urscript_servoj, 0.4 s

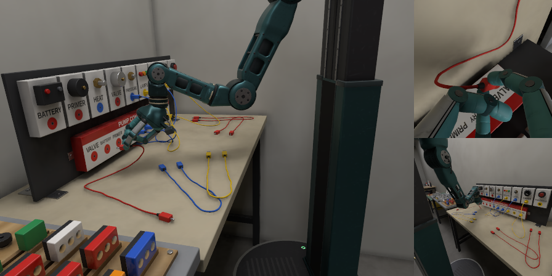R joints -10 20 96 1 -111 -11, 579 108 88, 66 26 -71, 66 26 71, 23, tips 0 27 114, 14 8 151, -14 8 151. Torso joints 694. Base. Camera 312 963 372, 3 -95 -30, -100 -1 -5
servoj([-0.1660, 0.3443, 1.6760, 0.0209, -1.9346, -0.1990])
rq_move(216)
set_thumb([0.000, 0.027, 0.114])
set_index([0.014, 0.008, 0.151])
set_middle([-0.014, 0.008, 0.151])
set_torso([0.694])
set_base([0.000, 0.000, 0.0000])

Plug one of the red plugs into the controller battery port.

servoj([-0.2424, 0.3242, 1.6456, -0.0333, -1.8877, 0.3589])
rq_move(241)
set_thumb([0.000, 0.027, 0.113])
set_index([-0.005, -0.003, 0.139])
set_middle([0.005, -0.003, 0.139])
